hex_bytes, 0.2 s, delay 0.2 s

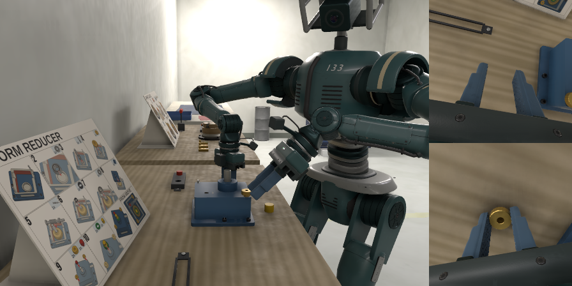R 49 376 1152, 0 100 1, 53 1 -85, 27. L 91 257 766, -71 70 -2, -3 0 100, 35. Base. Camera 392, 0 20 98, 100 -1 0

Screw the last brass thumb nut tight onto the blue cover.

73883B6DE800800800FED800800800800800800AF4800800800
